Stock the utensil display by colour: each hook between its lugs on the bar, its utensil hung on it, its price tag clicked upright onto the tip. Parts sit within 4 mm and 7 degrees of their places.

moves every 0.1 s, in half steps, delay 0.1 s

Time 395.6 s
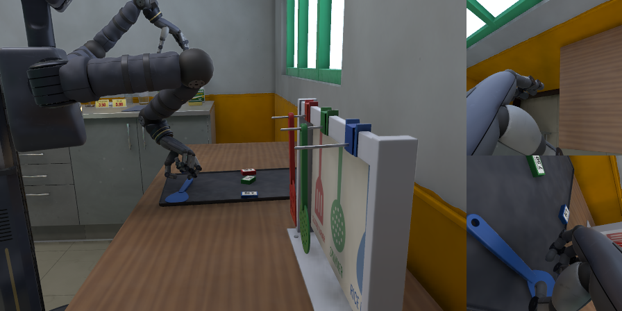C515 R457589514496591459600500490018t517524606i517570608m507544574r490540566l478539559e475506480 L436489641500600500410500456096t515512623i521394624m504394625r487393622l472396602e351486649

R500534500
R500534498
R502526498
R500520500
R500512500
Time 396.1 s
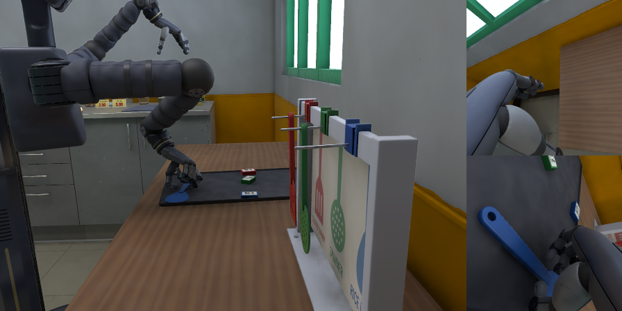C515 R458597514496591459599500490018t517524606i517570608m507544574r490540566l478539559e475512481 L436489641500600500410500456096t515512623i521394624m504394625r487393622l472396602e351486649

R500508500
hold
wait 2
Rt501505500i501495500
hold
hold
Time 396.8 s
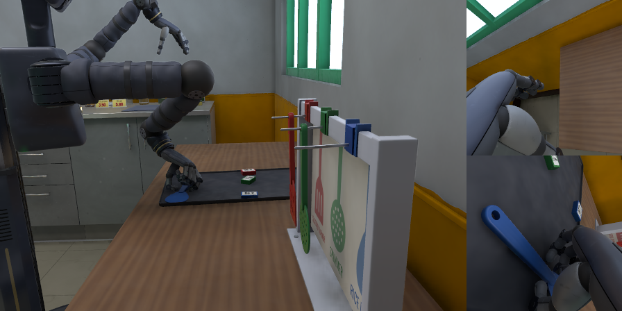C515 R458598514496591460599500490014t517526606i517567607m507544574r490540566l478539559e475512481 L436489641500600500410500456096t515512623i521394624m504394625r487393622l472396602e351486649

Rt500502500i500496501
Ri500496501
Rt500502500i500496501
Rt500503500i500495500
Rt500504500i500495500
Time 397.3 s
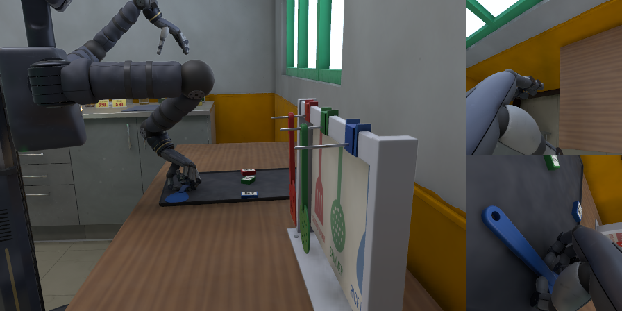C515 R458598514496591460599500490007t517530607i518561608m507544574r490540566l478539559e475512481 L436489641500600500410500456096t515512623i521394624m504394625r487393622l472396602e351486649

Rt500500499i500499500
Rt501502498i501497498m500500499r500500499l501500499
Rt501506497i501495497m500500497r500500497l501500497
Rt501507497i501494497
Rt500507497i501493497m500500497r500500497l501500497
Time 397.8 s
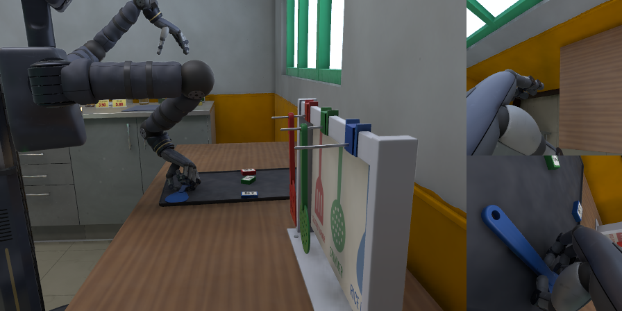C515 R458598514496591460600500490005t518532606i518560607m507544572r490540564l479539557e475512481 L436489641500600500410500456096t515512623i521394624m504394625r487393622l472396602e351486649

Ri501492497m500500497r500500497
Rm500500497l501501498
Rm500500497r500500497l500500498
hold
R498500500t500505498i501493498m500500497r500501497l500500498
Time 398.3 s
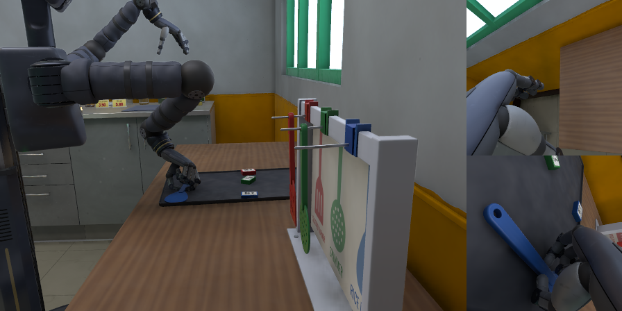C515 R458598514496591460600500490005t518532606i518560607m507544567r490540559l479539553e475512481 L436489641500600500410500456096t515512623i521394624m504394625r487393622l472396602e351486649

R498498500t500504498i501494498m500500497l500501498
R500488498t500503498i501495498m500500497r500501498
R500476498t500501499i501497499m500501499r500502499l500501500e500478496
R507462493502504498500m500500502r500501501l500501501
R516452482502508498500m500500503r500500502l500500502
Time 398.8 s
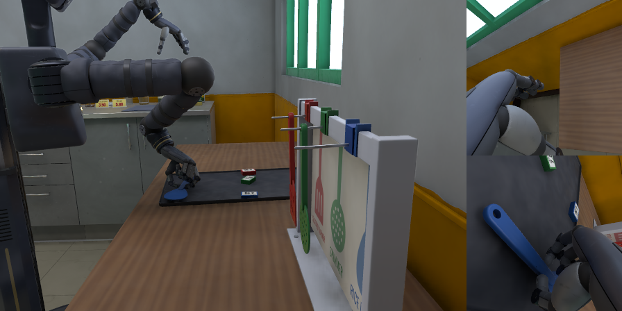C515 R458593514496592460599500489005t518532606i518560608m507545564r490542557l478541552e476508480 L436489641500600500410500456096t515512623i521394624m504394625r487393622l472396602e351486649

R531448461504516496500m500499503r500500502
R545450439507526495500
R556456420511532491500e489464384
R563462407515536490500e475472366
R562466398518536488500e462478355
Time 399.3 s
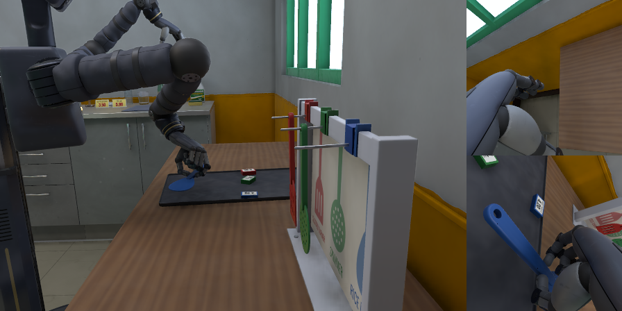C515 R470581497493595470594496465005t518532606i519560608m507544567r490542559l478540554e473499453 L436489641500600500410500456096t515512623i521394624m504394625r487393622l472396602e351486649

R559468394518536488500
R553470391520534486500
R549474389522532484500
R543476386524530483500e388552352
R540476384524528481500e374570369
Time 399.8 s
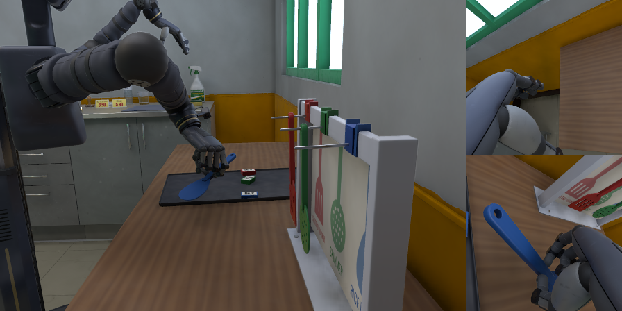C515 R485573469499600491578495438005t518532606i519560608m507544567r490542559l478540554e452504413 L436489641500600500410500456096t515512623i521394624m504394625r487393622l472396602e351486650

R536478379523526478500i500497498m500500501r500500501l501500501
R534480379523526476500i500496498
R532480381523524472500
R530482381524524471500m500500499r500500499
R526484378524524471500
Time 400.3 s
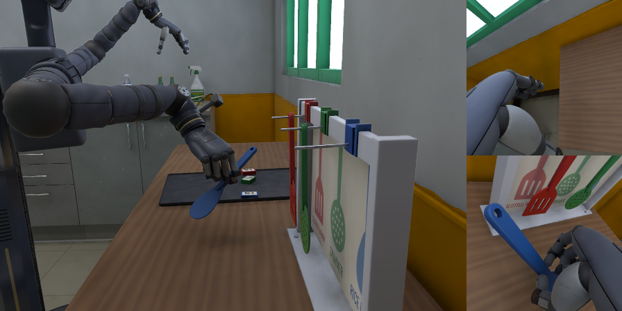C515 R495568438521597512561496421005t518532606i518560608m507544568r490542560l479540555e415521391 L436489641500600500410500456096t515512623i521394624m504394625r487393622l472396602e351486649

R524486380522524470500e391552487
R522486380520522468500e403550499
R522486382518522466500e417544504
R522486382516524464500e433540508
R523486384517524462500e448540512
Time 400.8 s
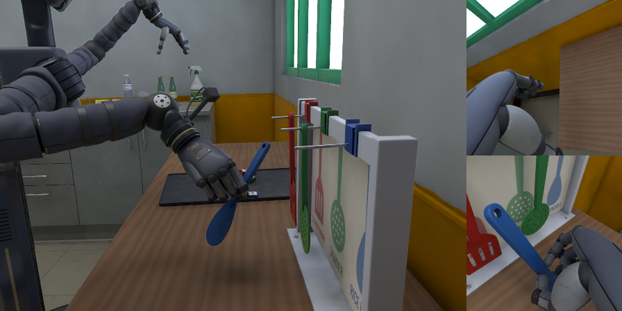C515 R502563406552583521542497409005t518532606i518560608m507544567r490542560l479540555e391533391 L436489641500600500410500456096t515512623i521394624m504394625r487393622l472396602e351486649

R523486384515524461500e464542516
R523486384513526461500e480546518
R525486386513528461500e496548518
R529484389511528459500
R530484397509528461500
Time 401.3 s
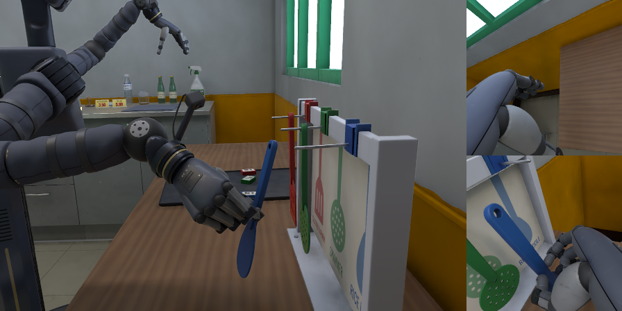C515 R510559374582556514518498402005t518532606i518560608m507544567r490542560l479540555e386545395 L436489641500600500410500456096t515512623i521394624m504394625r487393622l472396602e351486649

R527486408508526467500
R522486430505522474500
R517490456502516482500
R511492477501508490500
Rt499500500
